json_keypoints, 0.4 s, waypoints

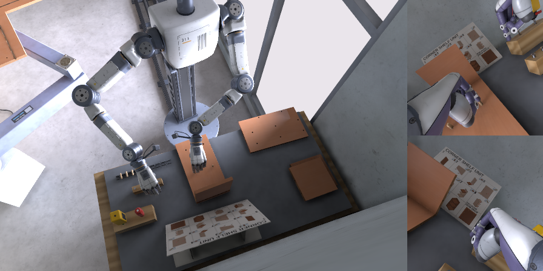R 601 -428 134, 40 9 -91, 92 -1 40, 0, tips 21 44 80, 17 47 124, 7 44 74, -10 41 66, -23 39 60. L 568 -229 67, 35 -22 -91, -88 27 -40, 0, tips 21 -44 81, 17 -48 125, 6 -43 74, -11 -41 66, -22 -39 60. Base. Camera 981 -389 1412, -38 20 -90, 45 89 0
{"right": {"points": [552.9, -439.4, 243.3, 591.4, -428.1, 129.8, 609.8, -428.3, 137.8], "thumb": [21.2, 44.1, 80.4], "index": [17.3, 47.5, 124.4], "middle": [6.5, 44.0, 74.5], "ring": [-10.3, 40.6, 66.1], "little": [-22.6, 38.6, 60.1]}, "left": {"points": [525.9, -203.3, 176.5, 559.6, -226.5, 63.2, 577.1, -231.8, 71.3], "thumb": [20.7, -43.8, 80.7], "index": [17.5, -47.7, 124.5], "middle": [6.0, -43.5, 74.3], "ring": [-10.5, -40.7, 66.2], "little": [-22.1, -38.6, 59.7]}, "base": [0.0, 0.0, 0.000]}

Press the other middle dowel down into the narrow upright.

{"right": {"points": [555.2, -440.2, 241.5, 593.5, -428.8, 128.0, 611.9, -429.0, 135.9], "thumb": [21.4, 44.2, 80.8], "index": [17.5, 47.5, 124.5], "middle": [6.5, 44.0, 74.4], "ring": [-10.0, 40.4, 66.8], "little": [-22.5, 38.2, 60.7]}, "left": {"points": [527.7, -202.8, 155.9, 560.5, -225.0, 42.2, 578.1, -230.3, 50.0], "thumb": [20.7, -43.9, 80.7], "index": [16.6, -48.3, 124.9], "middle": [6.2, -44.0, 74.3], "ring": [-10.6, -40.8, 66.2], "little": [-22.6, -38.6, 59.8]}, "base": [-0.1, 0.0, 0.000]}
